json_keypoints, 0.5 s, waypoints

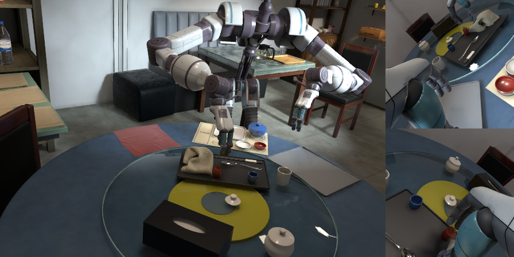R 819 -356 147, -3 4 -100, 100 -2 -3, 56, tips 21 20 153, 29 96 155, 6 96 154. L 625 66 167, 6 0 -100, -78 62 -4, 80, tips 22 -8 153, 30 -108 155, 6 -109 155. Base. Camera 1977 -734 794, -88 19 -43, 16 98 9
{"right": {"points": [822.7, -361.2, 267.2, 781.1, -355.6, 148.6, 856.9, -357.3, 146.2], "thumb": [21.3, 19.8, 153.2], "index": [29.4, 95.9, 154.8], "middle": [5.8, 96.2, 154.4]}, "left": {"points": [617.9, 65.1, 287.2, 585.4, 96.6, 165.3, 664.0, 34.7, 169.5], "thumb": [21.5, -8.1, 153.4], "index": [29.9, -108.3, 154.7], "middle": [5.7, -108.7, 154.6]}, "base": [0.0, 0.0, 0.000]}

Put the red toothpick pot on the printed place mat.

{"right": {"points": [868.7, -374.5, 251.8, 832.0, -365.5, 131.9, 905.3, -383.8, 131.8], "thumb": [21.4, 19.8, 153.6], "index": [29.4, 96.1, 154.8], "middle": [5.8, 96.6, 154.1]}, "left": {"points": [694.7, 113.7, 294.0, 649.7, 132.5, 173.4, 742.9, 95.3, 174.6], "thumb": [21.5, -7.7, 153.4], "index": [29.9, -108.9, 154.7], "middle": [5.6, -109.1, 154.6]}}
